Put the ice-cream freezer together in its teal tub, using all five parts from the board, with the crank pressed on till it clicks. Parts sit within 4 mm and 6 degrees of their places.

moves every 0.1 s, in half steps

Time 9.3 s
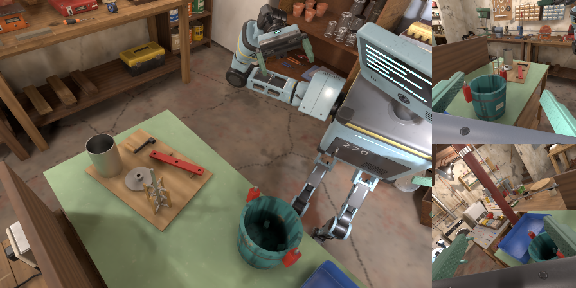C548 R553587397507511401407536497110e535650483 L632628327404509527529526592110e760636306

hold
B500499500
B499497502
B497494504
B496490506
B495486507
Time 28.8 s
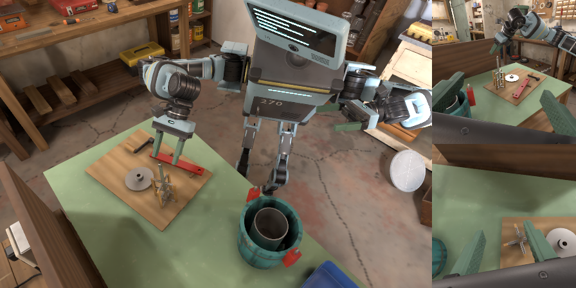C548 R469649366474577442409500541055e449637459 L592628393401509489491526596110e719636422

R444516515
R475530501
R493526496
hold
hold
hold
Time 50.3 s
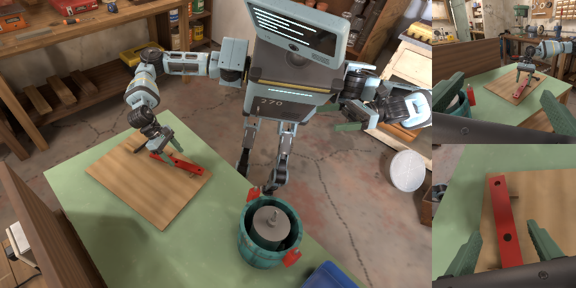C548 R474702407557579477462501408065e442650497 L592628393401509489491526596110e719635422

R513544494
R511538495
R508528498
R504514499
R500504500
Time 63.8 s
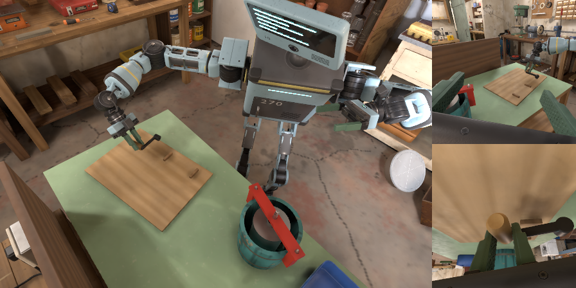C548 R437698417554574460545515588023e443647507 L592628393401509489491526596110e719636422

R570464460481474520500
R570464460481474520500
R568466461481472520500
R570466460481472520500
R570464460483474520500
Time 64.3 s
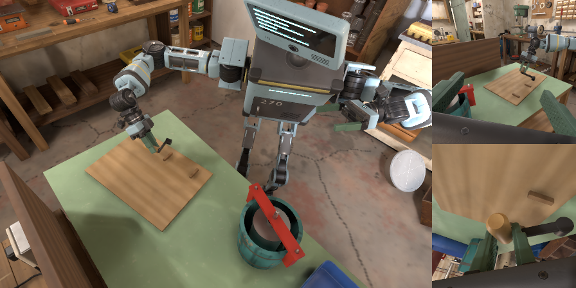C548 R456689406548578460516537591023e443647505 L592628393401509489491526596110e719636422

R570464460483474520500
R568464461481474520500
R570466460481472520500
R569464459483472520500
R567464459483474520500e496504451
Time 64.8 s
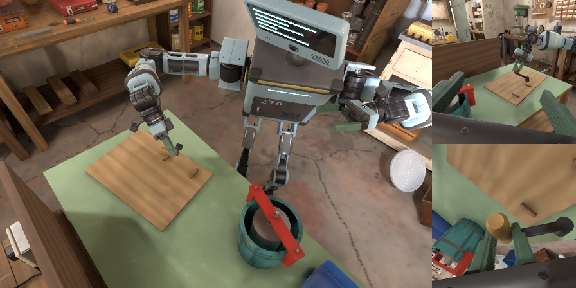C548 R474679395543580458485552584023e442649495 L592628393401509489491526596110e719636422

R570464460481474520500e497496447
R570464460481474520500
R568466461481474520500
R568466461483474520500
R570464460483474520500
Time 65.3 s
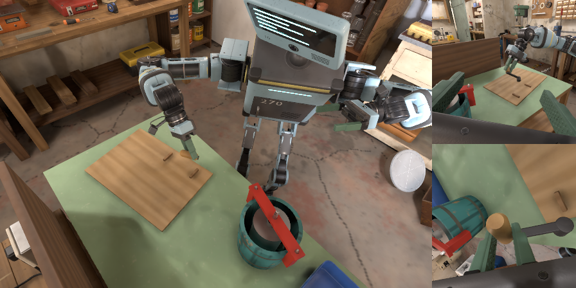C548 R493670384538581455454559567023e443648479 L592628393401509489491526596110e719636422

R569464459482474522500
R569464459482474522500e518486428
R570464460481472520500e523484429
R569462459481472520500e528482427
R567462459481474520500e531480430
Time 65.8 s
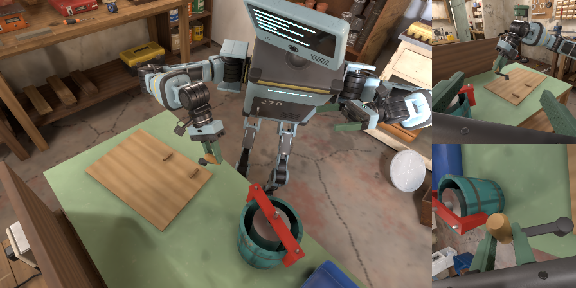C548 R512659373534580450428556541023e448645459 L592628393401509489491527596110e719636422

R569464459483474520500e536476431
R570466460483474520500
R570464460481474520500
R569464459482474522500
R569464459482474522500
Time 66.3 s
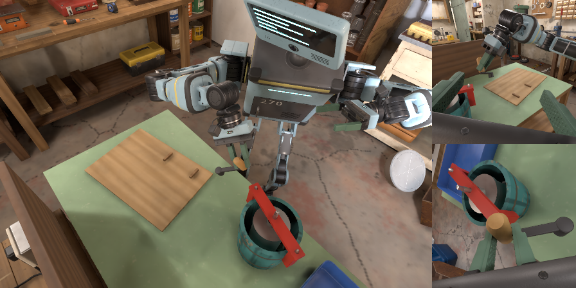C548 R531650361531578445411544512023e459639440 L592628393401509489491526596110e719636422

R570462460481474520500
R570462460481472520500
R569464459481472520500
R571468458481474520500
R571470458481474520500e561470461
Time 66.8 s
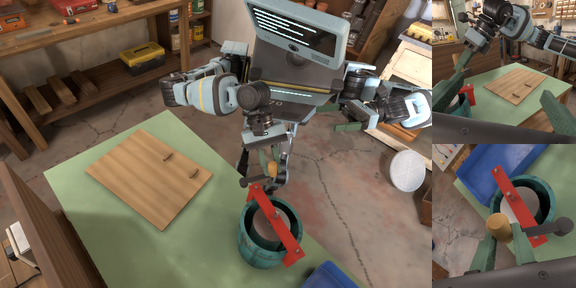C548 R550641350531574440405525482023e474632426 L592628392401509489491526596110e719636422

R573478459481474520500e561474465
R573486459481474520500
R573496457483474520500
R568502461485476519500
R546518474487484512500
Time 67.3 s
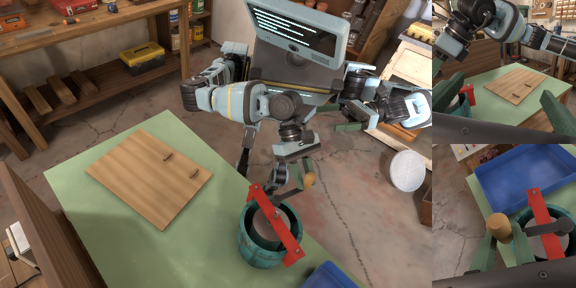C548 R569639339532570436409503458023e492628417 L592629392401509489491526596110e719636422

R521530487493492506500
R505524496
hold
hold
hold
R498510501498500501500
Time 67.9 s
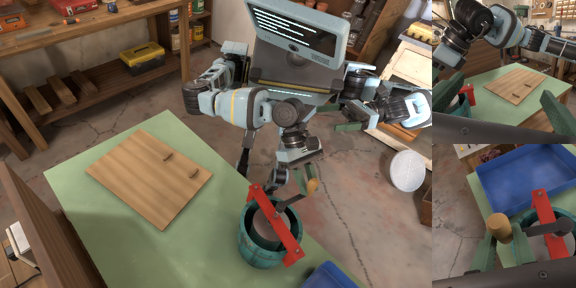C548 R571643338532570436410501456023e494630415 L592628393401509489491526596110e719636422

R496518501
R496522501
R498518501
R500520500
R500518500
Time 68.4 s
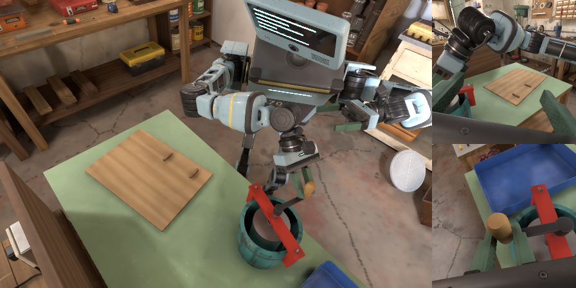C548 R570648338532569435410501456023e492633415 L592628393401509489491526596110e719636422

R500512500
hold
hold
hold
R500504500501500498500
R499510498502500493500
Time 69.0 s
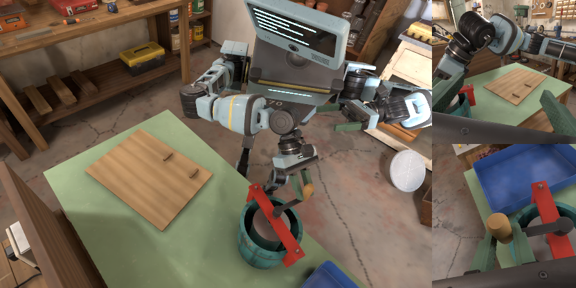C548 R570650338533569436410501456023e491634415 L592628393401509489491526596110e719636422

R499516498503500491500
R498522499505500490500
R498528499509500489500
R498532499511500488500
R497534497511502488500
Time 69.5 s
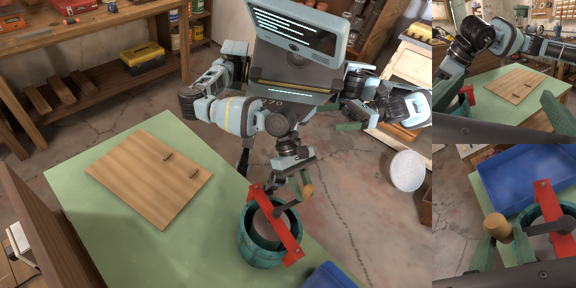C548 R570651338537567436411507456025e490636416 L592628393401509489491527596110e719636422

R497538497512502490500
R494540495
R496538495511500495500
R496530495508500500500
R496520495507500504500
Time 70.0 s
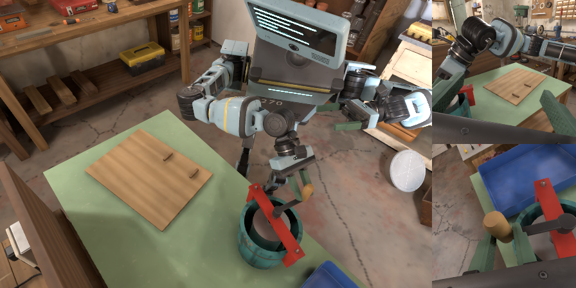C548 R570651338538567436411508456025e489637416 L592628393401509489491527596110e719636422

R498508494505502509500
R501496496499502511500
R501484498498500509500
R500476500
R501478502
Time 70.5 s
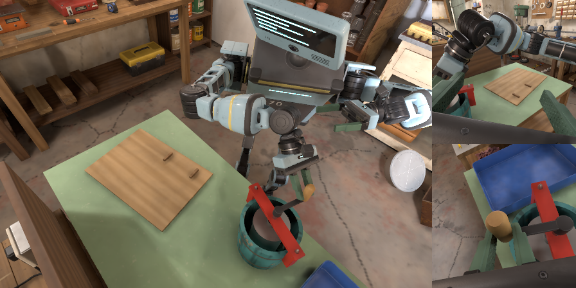C548 R570649338533570436410502456023e492633415 L592628392401509489491526596110e719636422

R501488502496500501500
hold
hold
R500510500e498500501
R500522500498500501525e494502502
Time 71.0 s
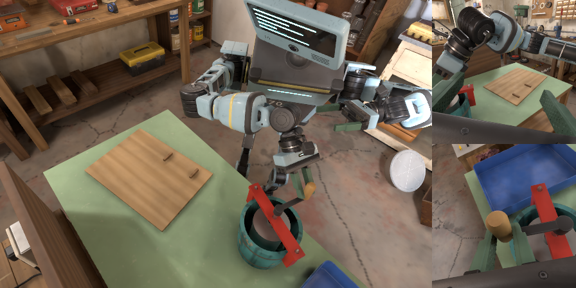C548 R570648338532569436410502457023e492633415 L592628392401509489491526596110e719636422

R500518500e494504502
Re498502501
hold
R499498502
R493482512
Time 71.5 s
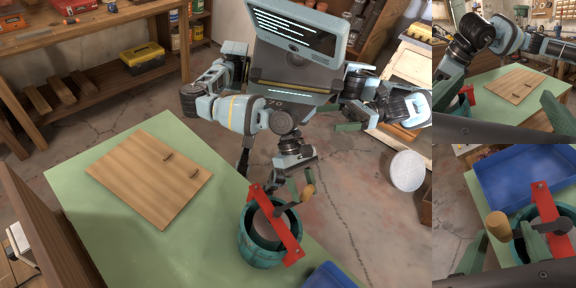C548 R570650338532569435410501456048e491633416 L592628393401509489491526596110e719636422

R488464524
R483446534
R480436539
R478430540
R480432539
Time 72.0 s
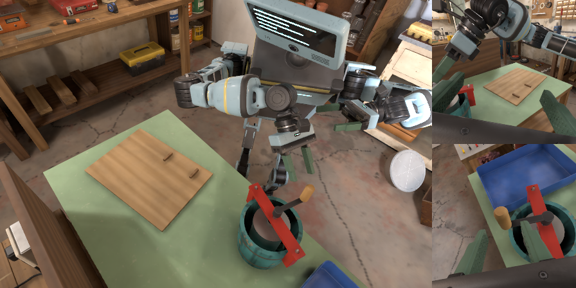C548 R566636347532569435410501456048e486626420 L592628393401509489491526596110e719636422

R484442532
R488458522
R495478512
hold
hold
